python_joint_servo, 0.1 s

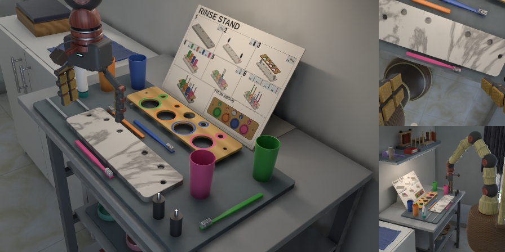R joints 52 8 29 101 0 42 -52, 345 -402 1002, 0 0 -100, 0 -100 0, 132. Torso joints 258. Base. Camera -259 -968 1519, 73 39 -56, 49 -87 5
arm.servo_j([0.908, 0.147, 0.505, 1.762, 0.001, 0.727, -0.909])
arm.gripper.move(0.132)
torso.move(0.258)
base.move(0.000, 0.000, 0.000)

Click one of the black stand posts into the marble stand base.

arm.servo_j([0.960, 0.183, 0.489, 1.714, 0.001, 0.758, -0.924])
arm.gripper.move(0.092)
